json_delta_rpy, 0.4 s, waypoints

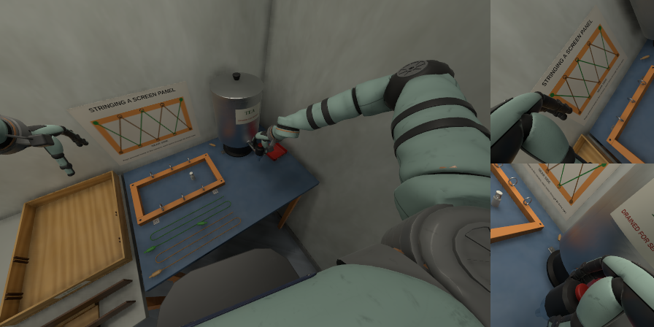R 534 -237 151, -1 0 -100, 92 39 -1, 42, tips 14 12 104, 20 66 105, 6 67 105. L 469 292 356, 0 0 -100, -100 0 0, 81, tips 13 10 103, 18 -89 104, 3 -90 105. Head -17 49. Camera 94 -22 668, 59 -20 -79, -30 -95 2

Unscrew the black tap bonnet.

{"right": {"position": {"x": 1.9, "y": -2.3, "z": 2.0}, "rotation": {"roll": 0.1, "pitch": -0.5, "yaw": -46.4}, "grip": 0.61, "thumb": {"thumb_x": -0.5, "thumb_y": -3.5, "thumb_z": 0.0}, "index": {"index_x": 0.0, "index_y": 3.8, "index_z": 0.1}, "middle": {"middle_x": -0.1, "middle_y": 3.8, "middle_z": -0.7}}, "left": {"position": {"x": -0.1, "y": 0.0, "z": 1.1}, "rotation": {"roll": 0.2, "pitch": 0.1, "yaw": 0.0}}}
